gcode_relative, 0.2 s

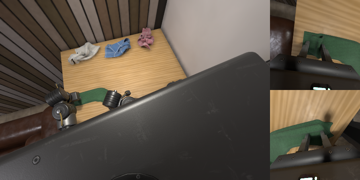R 311 -6 842, 8 -6 -99, -88 -47 -4, 37. L 470 231 842, 28 -4 -96, -12 -99 0, 38. Base. Head -24 68. Camera 102 -23 1572, 34 -15 -93, -41 -91 0

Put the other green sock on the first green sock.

T1 G91 G1 X-3.9 Y-2.0 Z0.1 A0.0 B0.0 C0.0 S42.3
T2 G91 G1 X0.4 Y4.2 Z0.3 A0.0 B0.0 C0.0 S42.6
